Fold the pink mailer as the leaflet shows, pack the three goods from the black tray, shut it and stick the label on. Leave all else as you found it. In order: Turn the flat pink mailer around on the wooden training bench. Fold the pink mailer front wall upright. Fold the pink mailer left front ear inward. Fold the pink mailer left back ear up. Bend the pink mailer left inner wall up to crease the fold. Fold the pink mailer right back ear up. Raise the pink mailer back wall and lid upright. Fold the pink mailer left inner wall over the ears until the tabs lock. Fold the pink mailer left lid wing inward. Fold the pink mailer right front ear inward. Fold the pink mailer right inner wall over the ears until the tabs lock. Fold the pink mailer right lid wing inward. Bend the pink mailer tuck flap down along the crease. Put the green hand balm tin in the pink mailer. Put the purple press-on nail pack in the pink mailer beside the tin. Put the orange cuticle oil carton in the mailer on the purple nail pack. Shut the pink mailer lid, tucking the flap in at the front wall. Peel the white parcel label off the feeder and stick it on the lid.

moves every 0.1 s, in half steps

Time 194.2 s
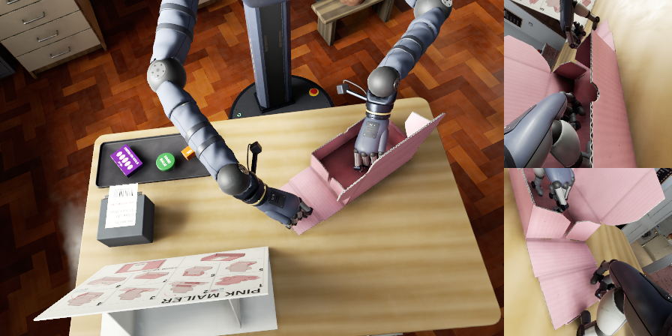C563 R502735333508600497596491472030t513516607i516577608m506543575r490540566l479539560e432677403 L557735370522596486549501587029t515484607i516422607m506457575r490460566l478461559e607694460

Rt507502500
R511512498501500497500t507502499
R511510498501500495500
R511506498500500488500t507502499
R512498500497500483500t508502499 Lt505504503
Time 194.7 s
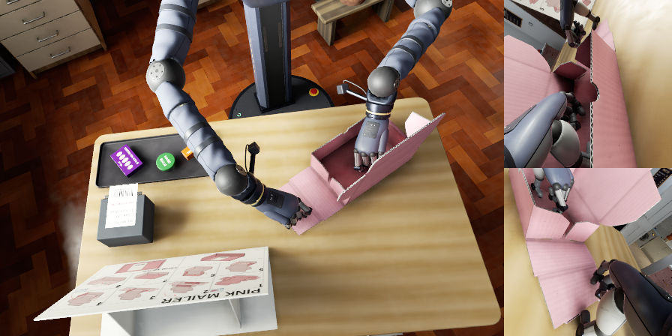C563 R502735333512599496595487472029t514516607i516577608m506543575r490540566l479539560e431678403 L557735370522596486549501587029t515484607i516422607m506457575r490460566l478461559e607694460

R512492500495500475500
R512488500494500469500
R513484502493500467500t508503498
R514482504492500466500
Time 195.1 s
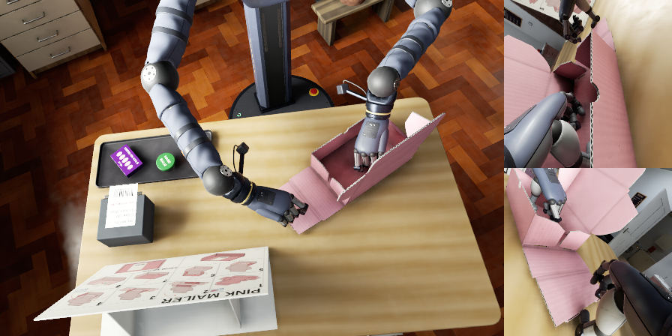C563 R501731333532594490591467474029t515516607i516577608m506543575r490540566l479539560e425683407 L557735370522596486549501587029t515484607i516422607m506457575r490460566l478461559e607694460

R514482504493500465500t508503498
R516482504494500469500 Lt505504503
R525478507497500479500 Li499494504
R531470510500500488500
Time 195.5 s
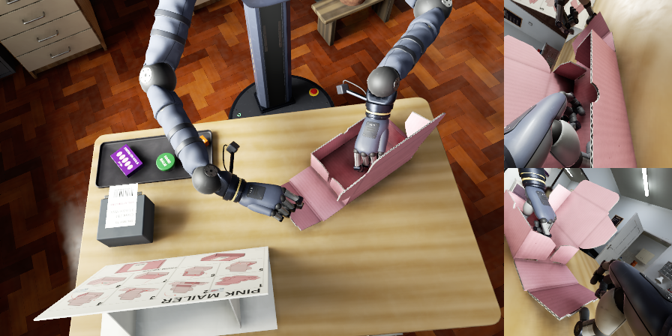C563 R502724334550585485582447476027t517518606i516577608m506543575r490540566l479539560e421689412 L557735370522596486549501587029t515484607i516422607m506457575r490460566l478461559e607694460

R538468513t506500499
R538472513t505499500e487486498
R536476514t504497500e488484495 Li499494503
R536478514t502497500e490488499 Lt504504503
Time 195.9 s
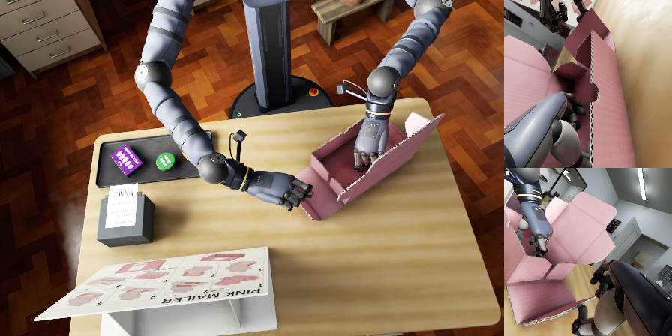C563 R509716338552584485581446476026t521519606i516577608m506543575r490540566l479539560e419686411 L557735370522597486549502587029t515484607i516422608m506457575r490460566l478461559e607694460

R538480517t502497500e494490497
R534484515501500502500t501497500e494484494
R510484497506500518500t500497500 Lt504503503
R483486480510498533500t499497500
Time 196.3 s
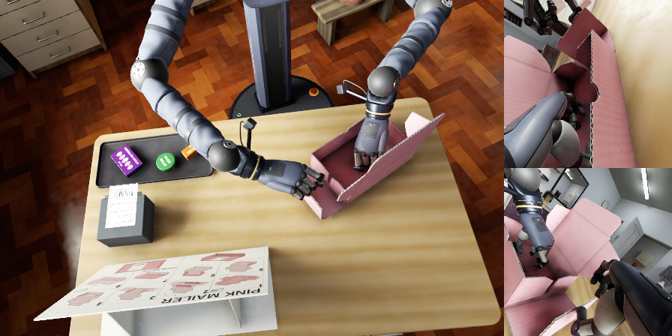C563 R514711341547587486584451476028t521517607i516577608m506543575r490540566l479539560e418681409 L557735370522597486549502587029t515484607i516422608m506457575r490460566l478461559e607694460

R473490474515494538500t498498500
R476498482517488534500t496500500
R485506495519480528500t496501500
R491516505521472525500
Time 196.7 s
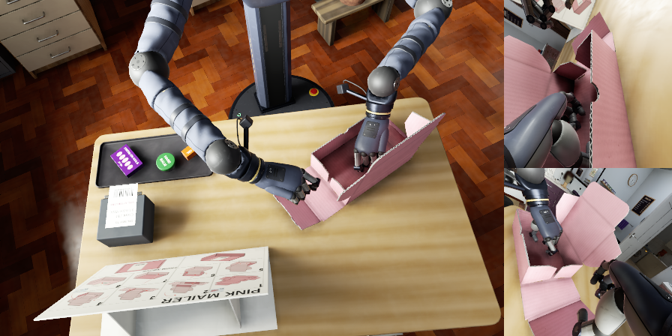C563 R507710340525597500595476480029t518516607i516577608m506543575r490540566l479539560e424670403 L557735370522597486549502587029t514484607i516422608m506457575r490460566l478461559e607694460

R494520510523468524500 Li499495503
R496518509521470520500t499500500
R499512503514482513500
hold
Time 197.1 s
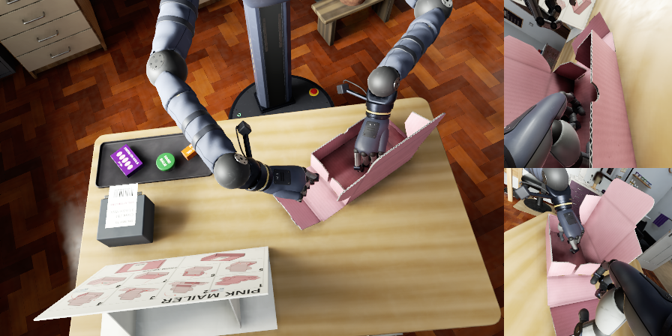C563 R505712344510598517600491497029t516516607i516577608m506543575r490540566l479539560e436667399 L557735370522597486549502587029t514484607i516422608m506457575r490460566l478461559e607694460

hold
R501508490 Li500496503
hold
R499508491503502501500t499497503i499504503
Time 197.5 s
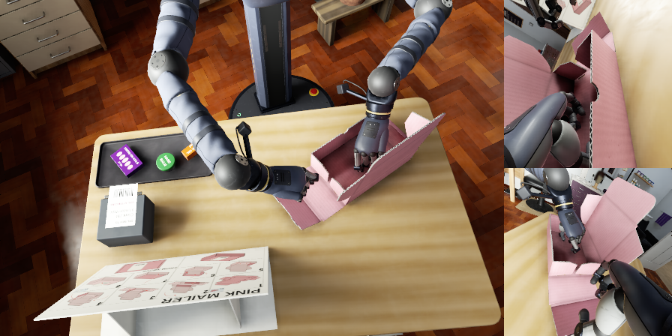C563 R505712344509598517600491497029t516516607i516577608m506543575r490540566l479539560e436667399 L557735370522597486549502587029t514484607i516422608m506457575r490460566l478461559e607694460

R483512494509518499500t499496504i499505505
R462518494517534497500 Li500496502
R450520494521542497500t500497503
R453520495521542497500e434504522
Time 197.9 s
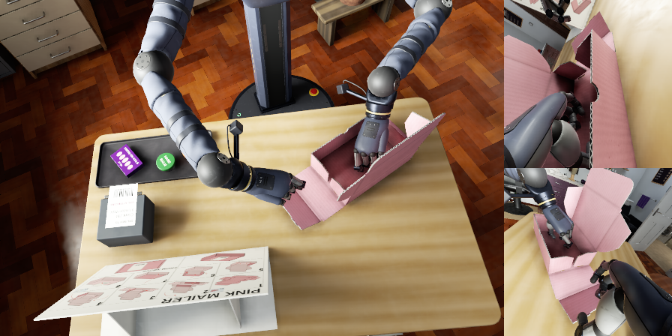C563 R497714345516595526595491471036t515512611i515582613m506543575r490540566l479539560e426669402 L557735370522597486549501587029t514484607i516422607m506457575r490460566l478461559e607694460

R454520497521542497500
R454520497521542497500 Li500497503
R454520497521542497500
R454522497521542497500
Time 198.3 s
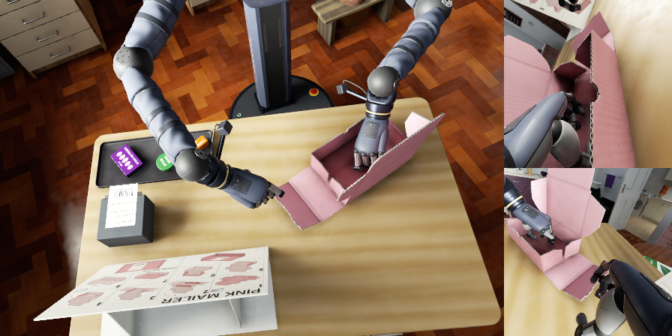C563 R487717346528590533581496442036t515511612i515582613m506543575r490540566l479539560e413670408 L557735370522597486549501587029t514484607i516422607m506457575r490460566l478461559e607694460

R460530495520538495500
R471544494519532493500
R486570492517520490500
R504586491515510486500
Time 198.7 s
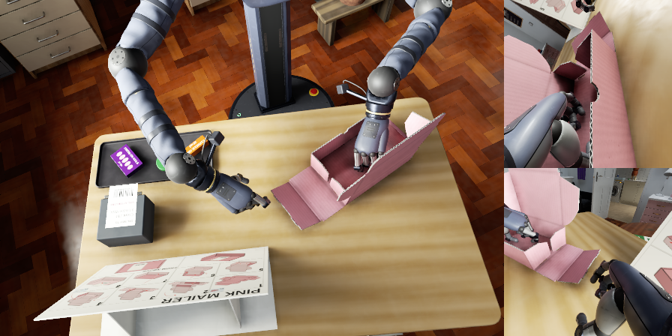C563 R482727347541583537567500426036t515511612i515582613m506543575r490540566l479539560e407674412 L557735370522597486549502587029t514484607i516422607m506457575r490460566l478461559e607694460

R528564505509504492500 Li500498503
R547526517503502498500e504506500
R554508524e497494499
R555508526
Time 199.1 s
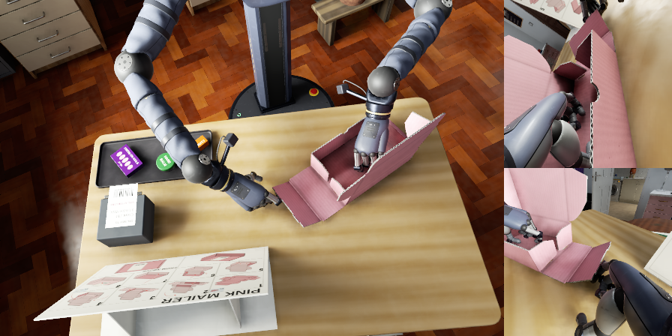C563 R491732352544581539566500425036t515511612i515582613m506543575r490540566l479539560e409678413 L557735370522597486549502587029t514484607i516422608m506457575r490460566l478461559e607694460

R556510525i500500501
R554504522
R547484517498500504500 Lt503503503
R538464510495500507500 Li500498502
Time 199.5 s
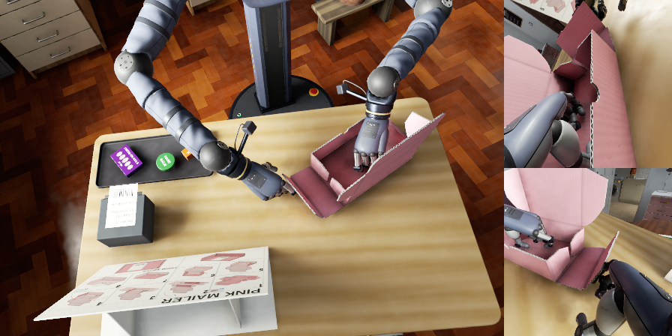C563 R501729357543583537565500424036t515511612i515581613m506543575r490540566l479539560e410677412 L557735370522597486549501587029t514484607i516422608m506457575r490460566l478461559e607694460

R539454512493498508500
R543456514491496512500e505454481
R546458512487496517500i501502500e511454480
R548460511484494521500e521454476
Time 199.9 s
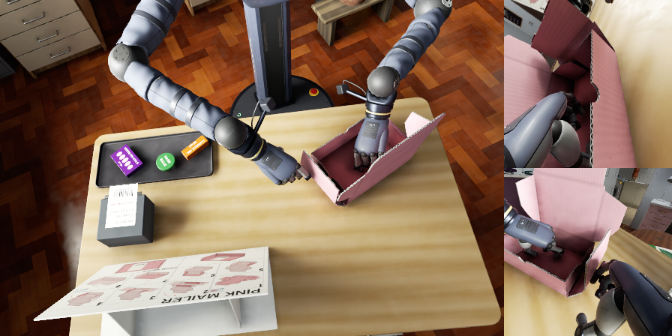C563 R510719362534589530567500426036t515511612i515582614m506543575r490540566l479539560e411668408 L557735370522597486549501587029t514484607i516422607m506457575r490460566l478461559e607694460

R548458511485488522500
R542458508486484524500 Lt503502503
R526478501494490517500
R510498494500496507500
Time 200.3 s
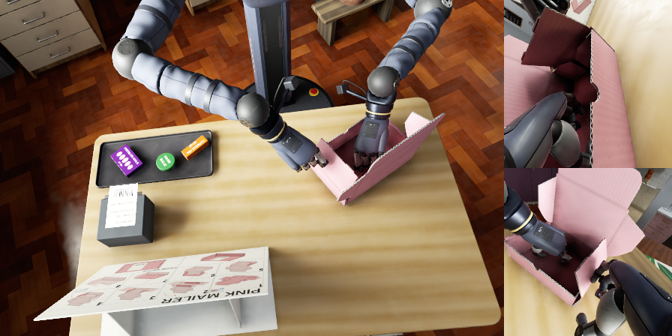C563 R516712364519595525572504431037t515511612i515583613m506543575r490540566l479539560e417660403 L557735370522597486549502587029t514483607i516422607m506457575r490460566l478461559e607694460

hold
hold
hold
R524500498495480512500
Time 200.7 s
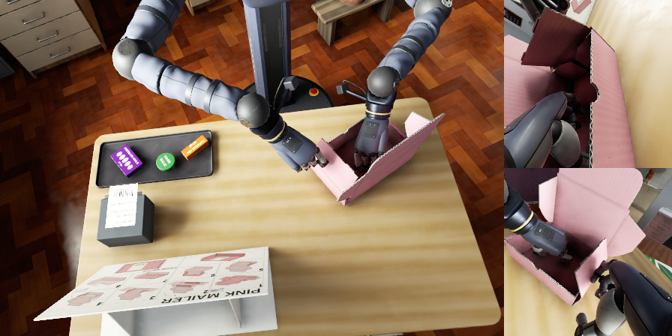C563 R516712364517595524574504432037t515511612i515583613m506543575r490540566l479539560e418660403 L557735370522597486549501587029t514484607i516422607m506457575r490460566l478461559e607694460

R542494501491460521500i500499500
R545498497491450524500 Li500499502
R535508493490450522500
R529516490489450520500i500501501
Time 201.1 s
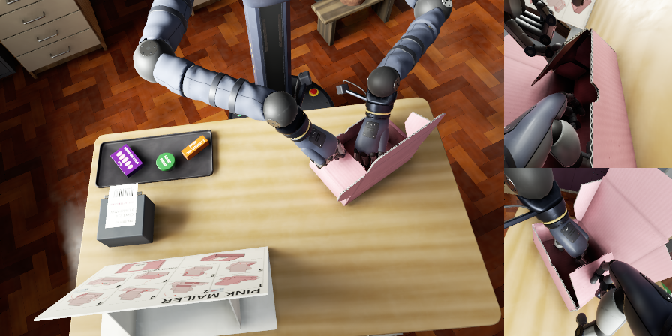C563 R523711365493598517592514462036t515511612i515580613m506543575r490540566l479539560e431658398 L557735370522597486549501587029t514484607i516422607m506457575r490460566l478461559e607694460

R524524486489450518500
R520530483490448519500i499503501 Li500499503
R519532482491448521500i499504501e566494494
R516532479491450521500i499505501 Li500500503
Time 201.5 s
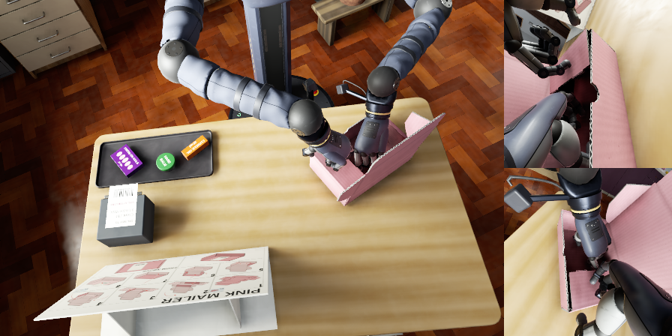C563 R526715363474597503597526498036t515511612i515581613m506543575r490540566l479539560e446658396 L557735370522597486549502587029t514484607i516422608m506457575r490460566l478461559e607695460

R513532474491450521500
R508536470495450519500i500504501
R502536468496450516500t501505495i501497495
R501532474496462514500t502512494i502488494
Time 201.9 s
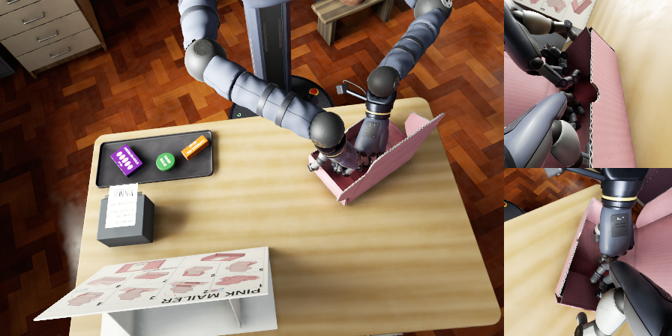C563 R527721358464592487587539531034t516514610i515582611m506543575r490540566l479539560e460659397 L557735370522597486549502587029t514484607i516422608m506457575r490460566l478461559e607695460

R500528479495476512500t502512495i502487495
R495526484494484510500t501508498i502488498 Lt504502503
R496526489495488507500t499495501i501489500 Li501500502
R497522490492490507500t499500499i500497499m500500499r500500499
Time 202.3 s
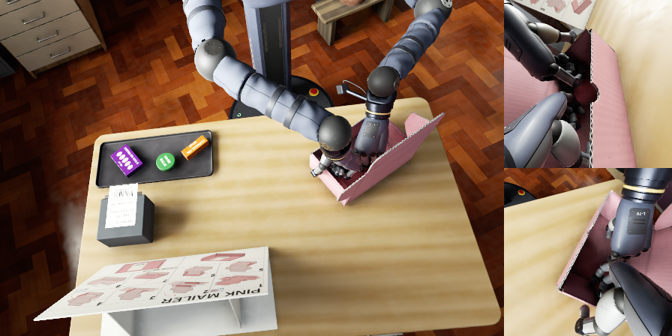C563 R527725356460589478580546539021t516520607i517569608m506543575r490540566l479539560e466660398 L557735370522597486549502587029t514484607i516422608m506457575r490460566l478461559e607695460

R498520492492490507500t500501499i500498499m500500498r500500498l500500499
R497520490492490507500m500500497r500500497l500501498
R497522490494488506500
R494522490492490507500i500501501m500500498r500501498
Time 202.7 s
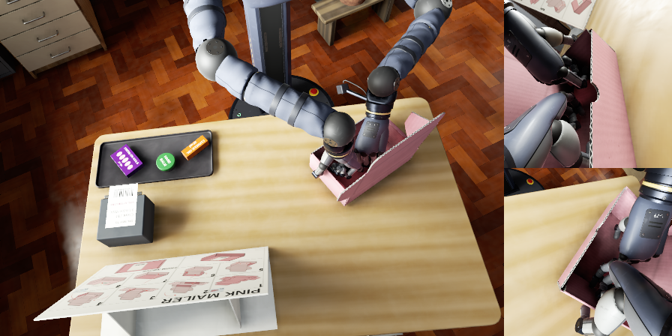C563 R527727356458586469574551543018t517523606i517568605m506543572r490540564l478540558e466660398 L557735370522597486549502587029t514484607i516422608m506457575r490460566l478461559e607695460

R493520488492494507500l500500499
R493518488494494506500
R494518490495494503500
R494516490496496500500 Lt504501503
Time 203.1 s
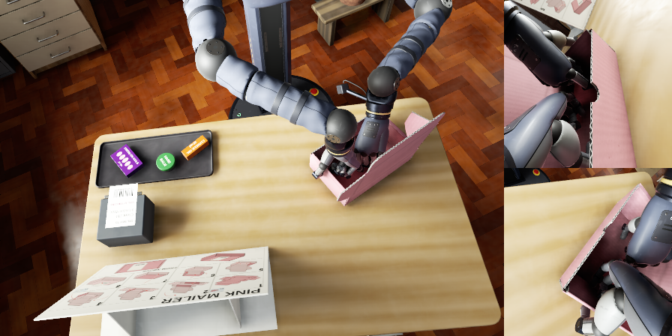C563 R526728356458583463571556544018t517523606i518569605m506543571r490541563l478540557e466661398 L557735370522597486549502587029t514484607i516422608m506457575r490460566l478461559e607695460

R493514488497498499500e487494498 Li501500501
R492512486
Rl501500500 Li501501501
hold
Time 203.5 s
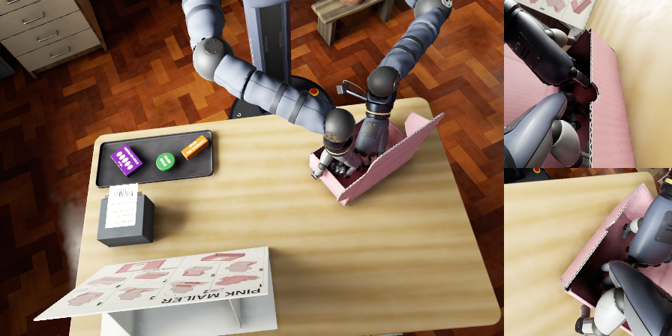C563 R526728356459583462571556544018t517523606i518569605m506543571r490541563l479540557e465660398 L557735370522597486549501587029t514483607i516422607m506457575r490460566l478461559e607695460

hold
hold
Lt504502503i501502502
hold
hold
hold
Li501502502
hold
hold
Li501503502
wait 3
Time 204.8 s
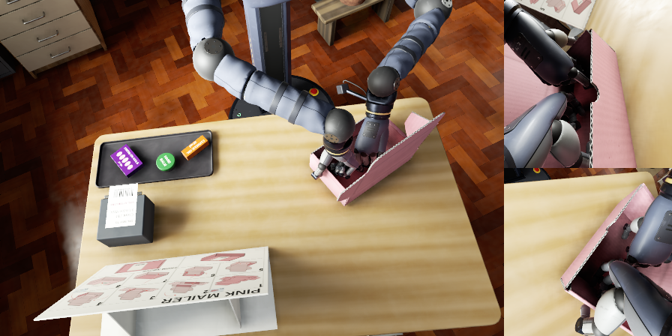C563 R526728356459583462571556544018t517523606i517569605m506543571r490541563l479540557e465660398 L557735370522597486549502587029t514484607i516422608m506457575r490460566l478461559e607695460

hold
hold
hold
R495510487
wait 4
R499508491
R506506494t500499500r500500501 L505548504i501503501
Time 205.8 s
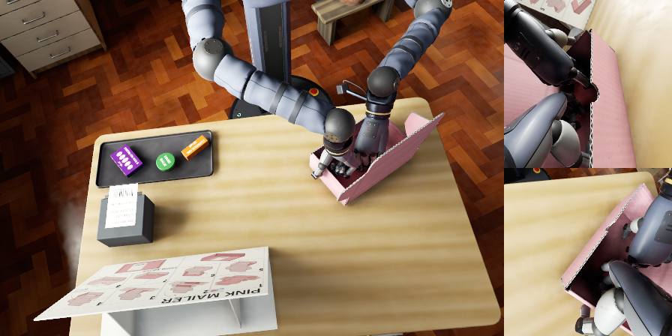C563 R526728356458583462570556544018t517523606i517569606m506543571r490541563l479540557e465660398 L557735370522597486549502587029t514484607i516422608m506457575r490460566l478461559e607695460

R508506498i499502502m500500502r500500502l500500502 L503508505
R507504496500500500500t500498500i499504502m500500503 L505462509504498500500
R503502498m500500503r500500502 L509420516t502502502
L506396526498498501500t499499499i500499500
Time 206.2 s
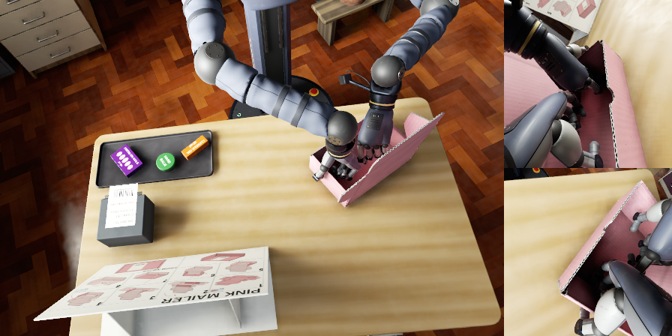C563 R527729355458583462570556544022t517521606i517573607m506543574r490541565l479540559e465659398 L558724372522597488548500588029t518485610i517425609m506457575r490460566l478461559e609692460

R501498506i500501501r500499501l500499501 L498412536495490507500t498499497i499498499
L485436534491482517500
L473462529487472526500
L460478530484466532500
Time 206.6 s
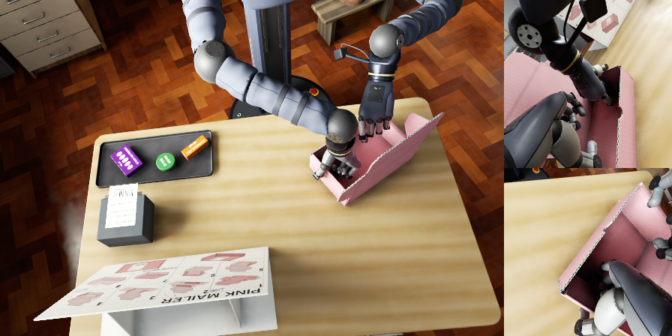C563 R527729355458583462570556544023t517521606i517574608m506543574r490540566l478539560e465659398 L554711379510598483532513594029t516484607i516423608m506457575r490460566l478461559e612691463

L451486531481464534500
R498500501 L447490524480462533500
Rt499500500i500499499 L434502499478460526500e440554500
L419514473475458521500e408556482
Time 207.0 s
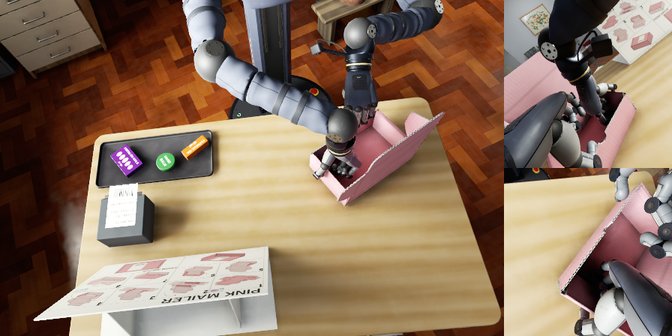C563 R527728356458583462570556544023t517520606i516574608m506543574r490540566l478539560e465659398 L540710381495594467499533594029t516484607i516423608m506457575r490460566l478461559e604702466

L410522460475456517500e385556474
L409524458476456514500e379548475
L417532453481468511500e392530477
Rt500501500 L433542449488482507500i500498500e416514479
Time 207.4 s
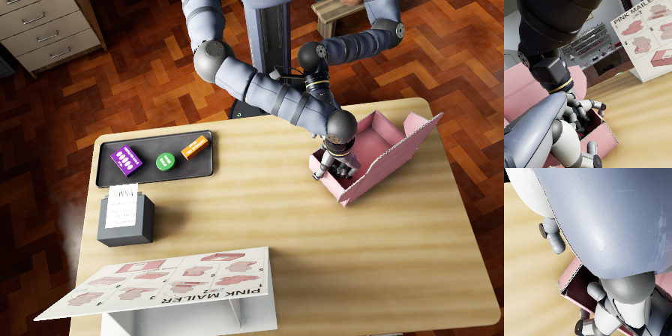C563 R527729355458583463571556544023t516520607i516574607m506543574r490540566l478539560e465659398 L521715371496587452470545584028t516484607i516424607m506457575r490460566l478461559e580712461

Ri500498500 L464530466495492503500
L489514488
hold
hold
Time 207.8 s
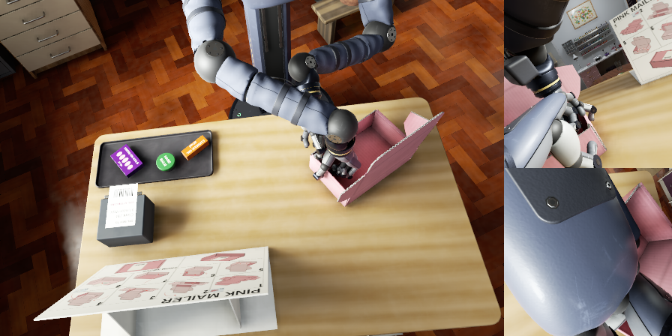C563 R527729356458583462570556544023t516520607i517573607m506543574r490540566l478539560e465659398 L518718368497587450468546583029t516484607i516422607m506457575r490460566l478461559e574712459

hold
hold
R499498503t501502499 L499500503
R497496506 L499498505
R497496506 L499496505
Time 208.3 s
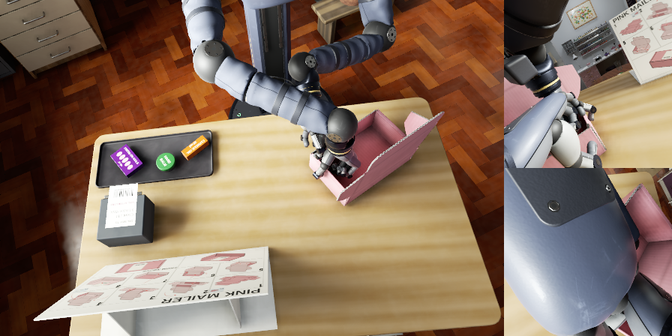C563 R527728356458583462570556544022t517521606i517573607m506543574r490540566l478539560e464659397 L518718368497587451468546583029t516484607i516422607m506457575r490460566l478461559e574713459

hold
L498500501
hold
hold
L501508502
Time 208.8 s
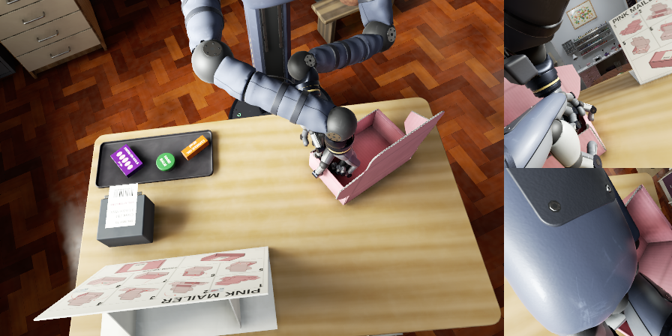C563 R527728357458583462570556544022t517521606i517573608m506543574r490540566l478539560e464659397 L518718368497587451468546583029t516484607i516422607m506457575r490460566l478461559e574713459

Rt500501500 L502516503
Ri500500501 L501518502
L502518499
L503524498
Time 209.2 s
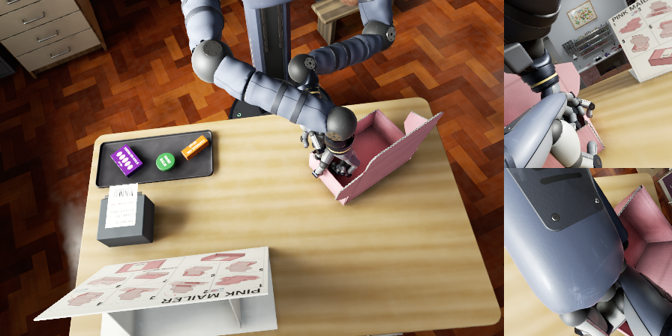C563 R527728357458583462571556544022t517521607i516573608m506543574r490540566l478539560e464659397 L518720369497586450468547582030t516484607i516422606m506457575r490460566l478461559e574714461

Ri500500499 L504532500
Rt500501499 L506534499i499502502
Rt500501499 L508534498504498500500i499503503
L508534498i499504504
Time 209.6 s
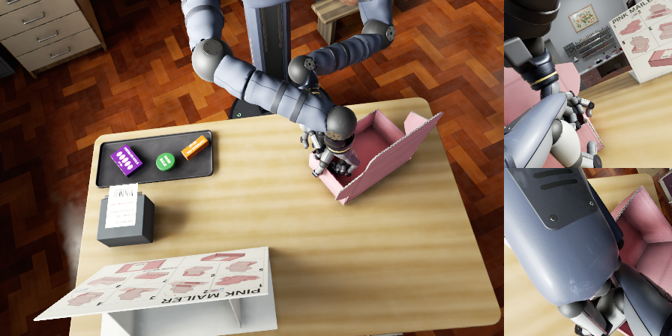C563 R527728357458582462570556544022t516521606i517573607m506543574r490540566l478539560e464659397 L518721369497585447468549581031t516484607i517419605m506457575r490460566l478461559e574714462

Ri500499500 L510536497i499505505
L510538497i499506505
L510540497
Li499507506
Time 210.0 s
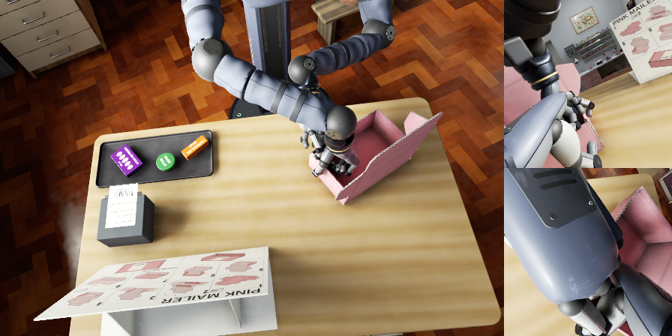C563 R527728357458582462570556544022t516521606i517573607m506543574r490540566l478539560e464659398 L518721369497584446469550581031t516484607i517419605m506457575r490460566l478461559e574715462

hold
Rt501501499 Li499508506
Ri500499501 Li499509505
hold
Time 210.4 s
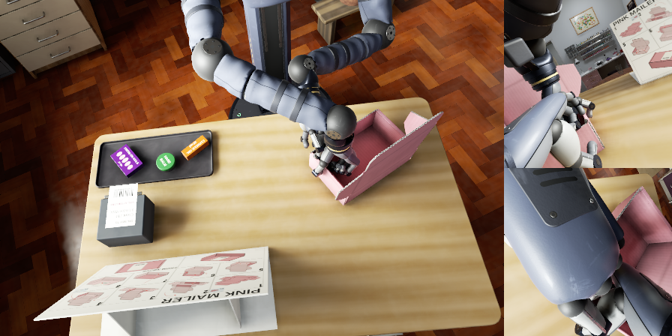C563 R527728357458582462570556544022t516521606i517573608m506543574r490540566l478539560e464659397 L518721369497584446469551580030t516484607i516420607m506457575r490460566l478461559e574715462

hold
Rt501501499 Li499509504
R502502496
R502498499504502495500 Li499510504
R501494502506502490500t501499499i500502500
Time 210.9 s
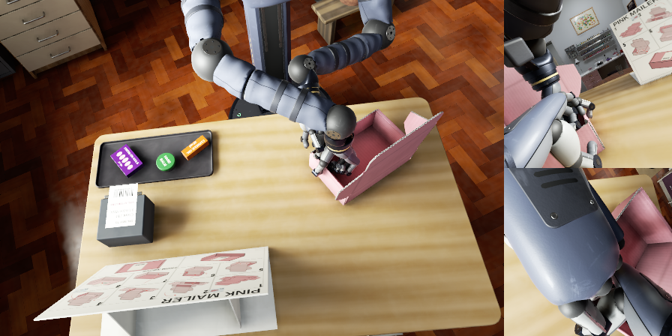C563 R527727357459583463571555544022t516521607i516573608m506543574r490540566l478539560e464659397 L518721369497584446469551580030t516484607i516421608m506457575r490460566l478461559e574715462

R501490502506502487500i500502499
R500488500506502487500 Li499510503
R501490497508500486500t503501498
R501492497508500486500 Li499511502
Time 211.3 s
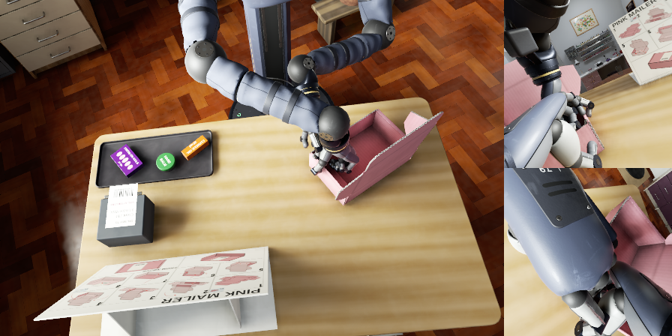C563 R527726358465588468576546546026t517518607i516575607m506543574r490540566l478539560e460660397 L518720369497584445469551580030t516484607i516420609m506457575r490460566l478461559e574715462

R501492497506500490500t501501499
R501492497502498492500t499504498i500497499m500500499r500500499l501501499 Li499512501
Rt500506498i501494499m500500497r500500497l501500497
Rt500507498 Li499512500
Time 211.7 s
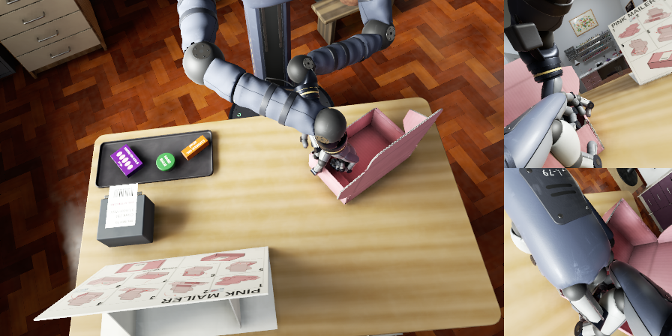C563 R528725359469590470577543547024t516518607i517572607m506543573r490540565l479539559e459660397 L518720369498584445470552580030t516484607i516420609m506457575r490460566l478461559e574715462

Rt500505498m500500497r500500497l501500497 Li499513500
Rt500503498i500501500m500500497r500500497l501501497
Rt500501498m500500497
R498496497i499503501m500500497r500501498l500501498 Li500513500
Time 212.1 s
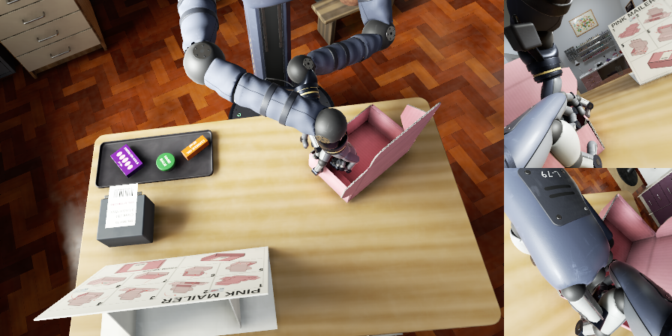C563 R528725359468590470577543547022t516520607i517571606m506544569r490540561l479540555e459660397 L518720369498584445470552580030t516484607i516421608m506457575r490460566l478461559e574715462

Rt501500499 Li500514499
Rt501500499i499502501m500500501r500501500l500500501
Rt501499499i500502500m500500502r500500502 L512544497
Rm500500503l500499502 L508530498i500514499
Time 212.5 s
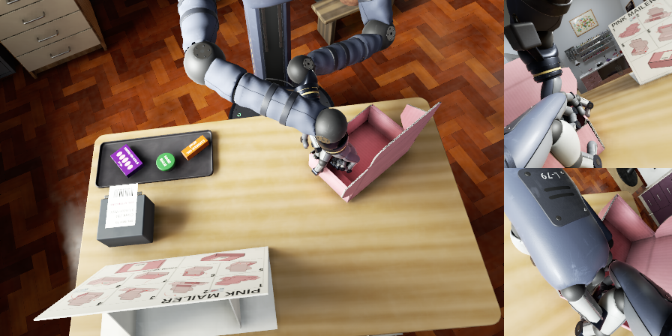C563 R528725359469590470577543547025t515518607i517574607m506543569r490540562l479540556e459660397 L518720369499584446470551580030t516484607i516421608m506457575r490460566l478461559e574714462

Rm500500503r500500502l500499502 L503516501e499496494
Rt501501499r500500502 L500506500i500514499
R495500496498500497500t500504499i500497500r500500501 L498498501i500512498
R496504498495500503500t501510498i501491498m500500498r500501499l500501499 L497496502
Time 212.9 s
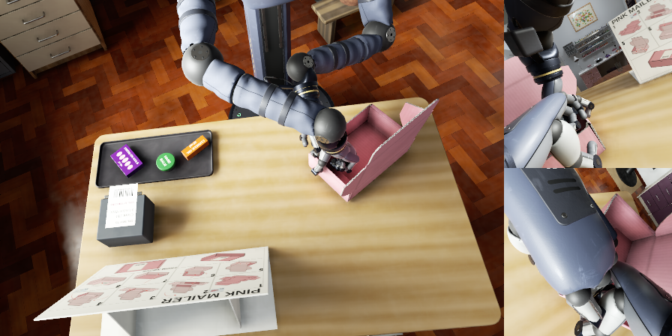C563 R527725358469590469577543547024t516520606i517573607m506543572r490540563l479539557e458660397 L518719369498586449468548582024t516484607i517432607m506457575r490460566l478461559e574713460

R496508498493500511500t501515496i502485495m500500497r500500497l501501498 L497496502i499504499
R499510498491500512500t501514496 Li498499500
R500512500493500511500t501509498i501493499m500500497r500500497l501501498 Li498494500
R500510500494500510500t501505500i500498502m500500497r500500497l500500498 Li499491500
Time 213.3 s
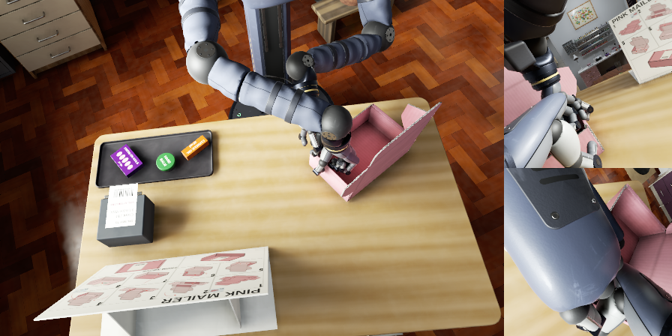C563 R527726358461585464573552544011t517527605i518563603m506543568r490541560l479540554e461659397 L517719369497587450468546582025t516484607i517430607m506457575r490460566l478461559e573713460

R500510500495500507500t501503500i500501503m500500497l500500498 Li499492500
Rt500501500i499503504m500500497r500501497l500500498 Li499495500
R497510499499500503500t500500499i499505503m500501498l500501498 Lm501500500
Rt500499499i499505503r499502499l500501499 Li500499500
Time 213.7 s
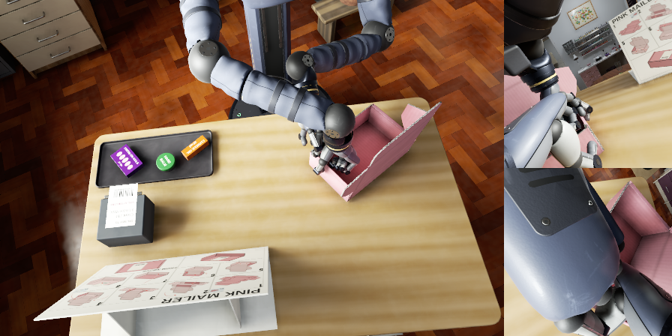C563 R527726358459584463572554543013t517527606i518566605m506544564r490542557l479541552e462659397 L517719369497587450468546582029t516484607i516423607m506457575r490460566l478461559e573713460

Rt500499499m500501501r499501501l500500501
Rt500498500m500500503r500500503l500499503
Ri499501502m500499504r500499504
Ri500501501m500499502r500500502
